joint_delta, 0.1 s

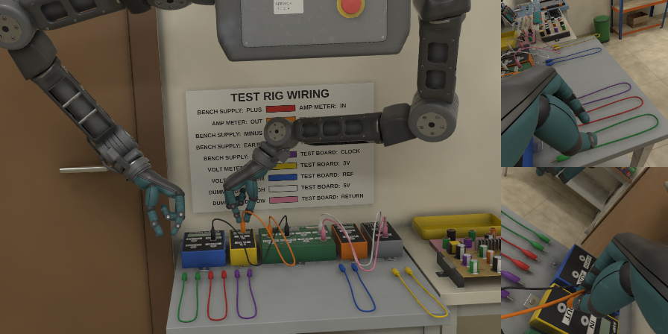R joints 21 11 -70 87 42 -52 -31, 306 133 111, 0 0 -100, 0 100 0, 0, tips 15 37 125, 16 54 126, 7 44 67, -10 41 60. L joints 58 78 -122 111 119 -39 -83, 149 298 139, -40 0 -91, -1 100 0, 6, tips 15 -32 124, 16 -62 125, 7 -44 74, -10 -41 66. Torso joints 589. Base. Camera -1296 153 610, 97 -3 -23, -4 -100 -4

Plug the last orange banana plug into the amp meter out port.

R499500499499497501501501t500506499i501494498m500500500r500500500 L500500500500501500500501t500499500i500500500m500500500r500500500 B500500500
